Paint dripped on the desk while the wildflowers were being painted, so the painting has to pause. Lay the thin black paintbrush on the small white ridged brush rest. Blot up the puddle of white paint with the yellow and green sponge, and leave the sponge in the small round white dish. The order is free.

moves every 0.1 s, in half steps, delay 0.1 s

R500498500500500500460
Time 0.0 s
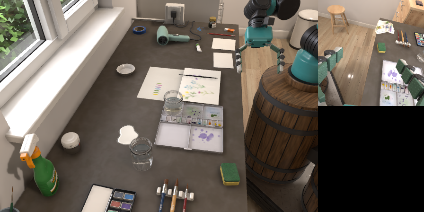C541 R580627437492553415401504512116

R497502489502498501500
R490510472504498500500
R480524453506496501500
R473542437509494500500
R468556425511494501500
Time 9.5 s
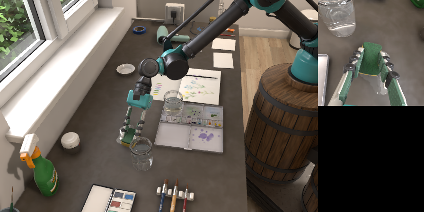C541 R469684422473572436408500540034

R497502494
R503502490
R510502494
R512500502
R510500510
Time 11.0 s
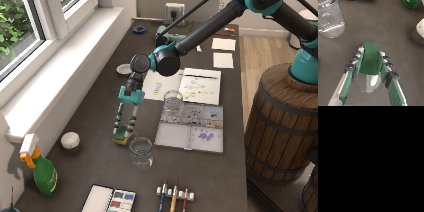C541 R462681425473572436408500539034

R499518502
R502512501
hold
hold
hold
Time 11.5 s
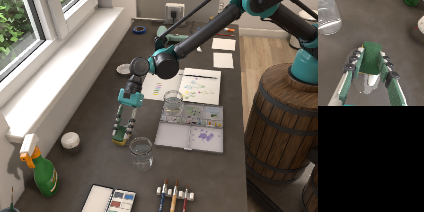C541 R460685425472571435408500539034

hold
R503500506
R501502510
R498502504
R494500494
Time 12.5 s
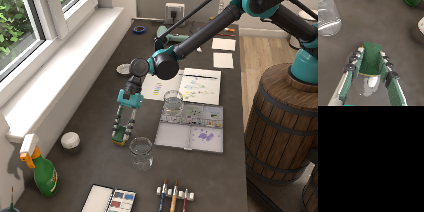C541 R460685424472571436408500539034

R508498514
R502484513
R498470512
R502474533
R510484556
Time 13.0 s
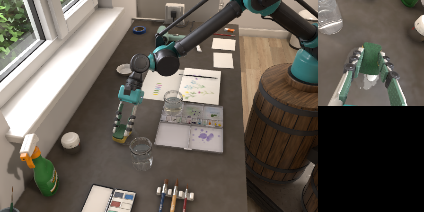C541 R461681428472571436408500539034

R510498551
R506510531
R503518511
R502518505
R501512507
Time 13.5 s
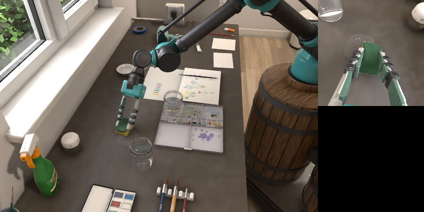C541 R462684437472571435408500539034

R499506511
R496502503
R495502493
R499500486
R504500489
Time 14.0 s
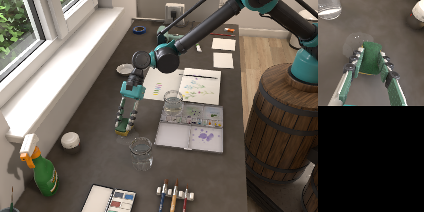C541 R461685437473571435408500539034

R509500496
R514500503
R510500510
R506496515
R503474515
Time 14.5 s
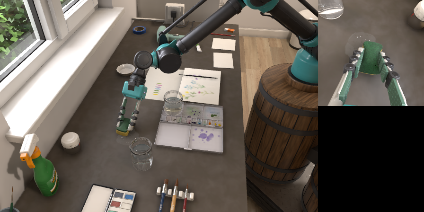C541 R463685437472571435408500539034

R503450515
R502438529
R502434547
R501436569
R502438583
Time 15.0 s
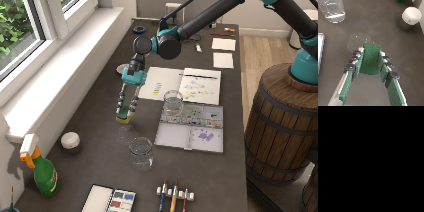C541 R463673444472571436408500539034

R502438588
R503440586
R501446581
R503452570
R502464551
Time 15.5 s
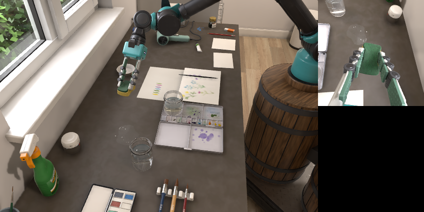C541 R463657469472571436408500539034

R501474535
R502486517
hold
R503496499
hold
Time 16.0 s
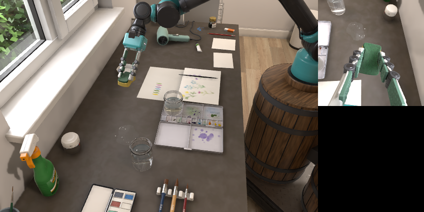C541 R463653475472571436408500539034

hold
hold
hold
hold
hold
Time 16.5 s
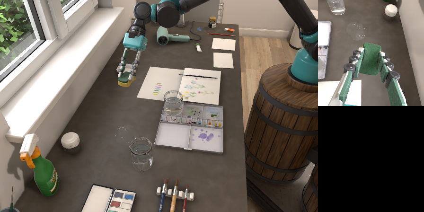C541 R463653475472571436408500539034

R504496518500504500500
R504498543500510500500
R504500571501518498500
R504504589501522498500
R503508607503526499500
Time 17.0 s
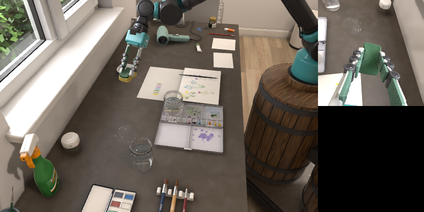C541 R464653484468572438411501546034

R503514614503528499500
R504518617501528498500
R506522618503528499500
R505528615503528499500
R504536609503528499500
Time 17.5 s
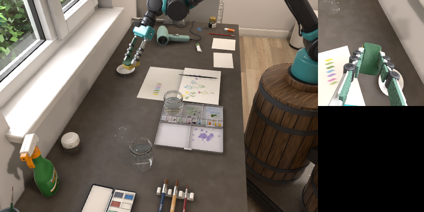C541 R464658514455573448425501567034

R504540596503524499500
R503538577503520499500
R503532552503514499500
R502524533503508499500
R502510513
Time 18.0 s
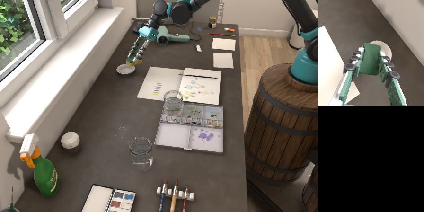C541 R465670538446574459441500580034

R503500504
hold
R503496499500502500500
hold
hold
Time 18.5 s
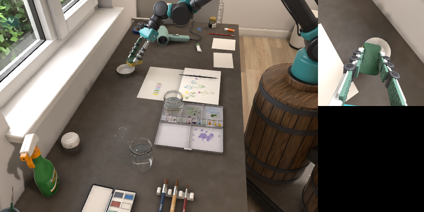C541 R465671539445574461442500581034

R483500498
R463506493
R453514490
R457518490
R471522495
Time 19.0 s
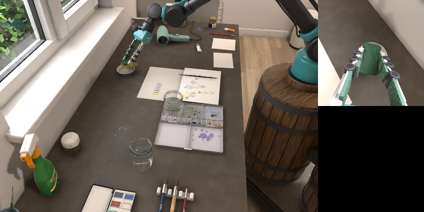C541 R458673538446574461442500581034

R485524498
R496524500
R501522498502500501521
R503512499
hold
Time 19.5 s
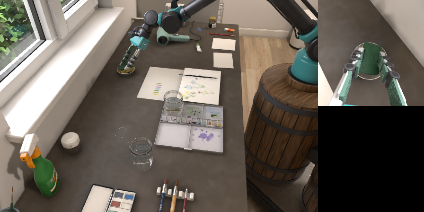C541 R454680537445574461442500581034

hold
hold
hold
hold
hold
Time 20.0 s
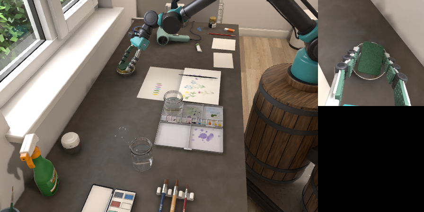C541 R454681537445574461442500581055

hold
hold
hold
R502494501
hold
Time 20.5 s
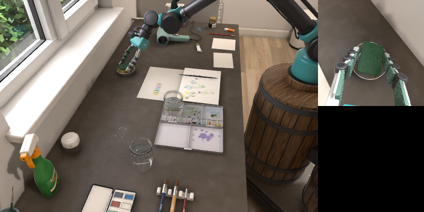C541 R454681537445574461442500581055

R502496501
hold
R503492499
R506474501
R511456504502498501500
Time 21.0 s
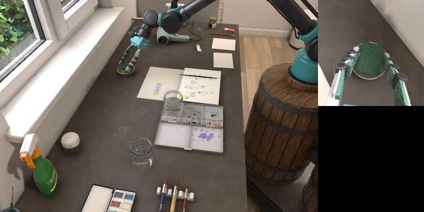C541 R454680537445574461442500581055

R530456500508492507500
R549464495518484512500
R573478488532476517500
R590490481543468521500
R598496479547464522500
